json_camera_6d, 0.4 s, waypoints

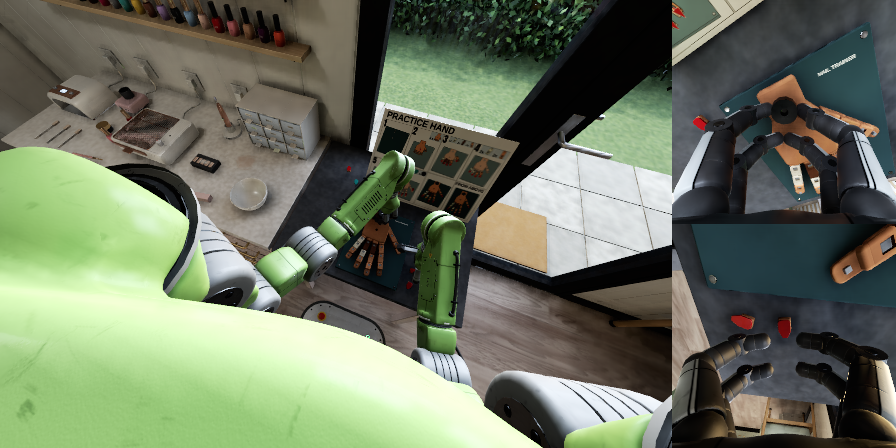R 279 152 736, 11 55 83, 27 -82 50, 25, tips 18 -21 130, 18 20 130, -18 20 131, -18 -20 130. L 155 -30 805, 0 45 90, 62 70 -35, 23, tips 19 20 147, 18 -20 147, -18 -7 143, -18 7 143. Base. Camera 760, 0 -44 -90
{"right": {"position": [0.279, 0.152, 0.736], "rotation": [-0.955, -0.171, 0.243, 0.274, -0.821, 0.501], "gripper": 0.025, "thumb": [0.018, -0.021, 0.130], "index": [0.018, 0.020, 0.130], "middle": [-0.018, 0.020, 0.131], "ring": [-0.018, -0.020, 0.130]}, "left": {"position": [0.155, -0.030, 0.805], "rotation": [0.781, -0.560, 0.276, 0.624, 0.699, -0.349], "gripper": 0.023, "thumb": [0.019, 0.020, 0.147], "index": [0.018, -0.020, 0.147], "middle": [-0.018, -0.007, 0.143], "ring": [-0.018, 0.007, 0.143]}, "base": [0.000, 0.000, 0.000]}

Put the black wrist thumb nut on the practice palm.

{"right": {"position": [0.279, 0.152, 0.736], "rotation": [-0.955, -0.170, 0.243, 0.274, -0.821, 0.501], "gripper": 0.024, "thumb": [0.019, -0.021, 0.130], "index": [0.018, 0.020, 0.130], "middle": [-0.018, 0.021, 0.130], "ring": [-0.018, -0.020, 0.130]}, "left": {"position": [0.151, -0.037, 0.809], "rotation": [0.976, -0.197, 0.097, 0.220, 0.873, -0.436], "gripper": 0.029, "thumb": [0.018, 0.023, 0.147], "index": [0.018, -0.023, 0.147], "middle": [-0.018, -0.010, 0.144], "ring": [-0.018, 0.013, 0.144]}, "base": [0.000, 0.000, 0.000]}
